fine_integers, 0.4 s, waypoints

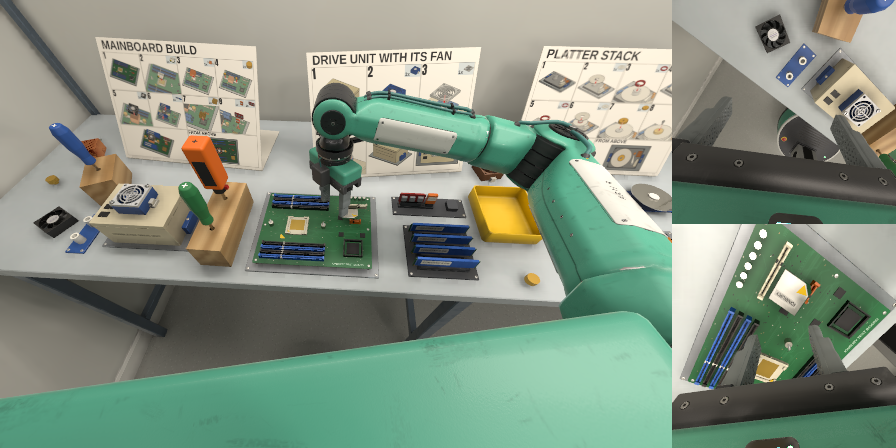R 507 -53 923, -11 2 -99, -84 -53 8, 54. L 538 564 1119, -1 0 -100, 33 -94 0, 110. Base. Camera 128 -7 1372, 58 -8 -81, -13 -99 0
50731,-5288,92307,27108,-15081,-1724,5367,53810,56424,111906,30945,5246,-105,11000,0,0,0

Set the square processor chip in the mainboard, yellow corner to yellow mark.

51854,-7882,91665,30105,-7455,-4144,5367,53802,56434,111902,30945,5251,-105,11000,0,-1,0
